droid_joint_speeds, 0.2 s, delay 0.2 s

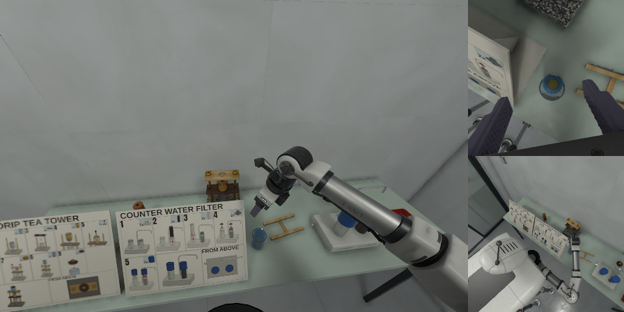R joints 89 94 -74 131 -74 82 -6, 603 -83 263, 19 24 -95, 77 -64 0, 78. Torso joints 671. Base. Camera 258 2 700, 82 2 -57, 2 -100 0

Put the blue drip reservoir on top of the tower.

[0.11, -0.24, -0.57, 0.08, -0.54, -0.24, -0.09, 0.29, 0.000, 0.000, 0.000, 0.00]
